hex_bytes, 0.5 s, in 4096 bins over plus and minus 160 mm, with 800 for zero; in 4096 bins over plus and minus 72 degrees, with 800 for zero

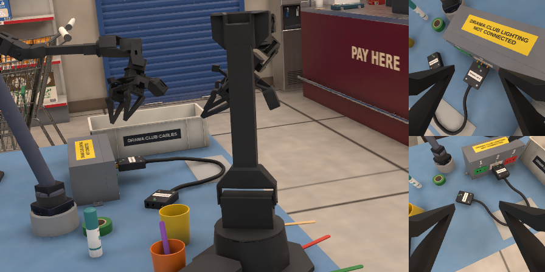R -17 319 1305, -70 71 7, 10 0 99, 66. L -248 360 1465, -24 82 -51, -63 26 73, 66. Camera 522, -2 28 96, 100 8 0

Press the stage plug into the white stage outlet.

7FF7FB8028038018040016656F5A3E5BA7619C5000
